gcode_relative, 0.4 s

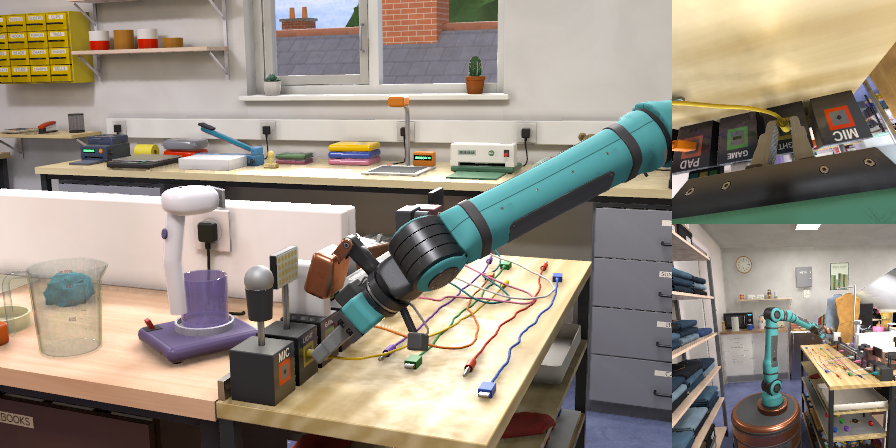R 501 545 48, 66 25 -71, -35 94 0, 19. Base. Camera -344 1385 471, 68 -70 -19, -72 -69 -3

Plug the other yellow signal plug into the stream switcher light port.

G91 G1 X-10.6 Y-17.7 Z32.3 A-0.1 B0.1 C-3.1 S18.8
